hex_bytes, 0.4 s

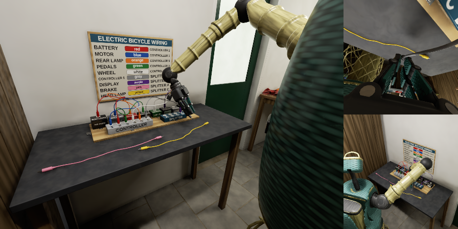R 111 301 807, 51 82 -26, 59 -12 80, 11. Base. Camera 408, 1 37 93, 100 -3 0

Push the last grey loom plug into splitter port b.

9287BE7118A5B3A94CFFF800800800
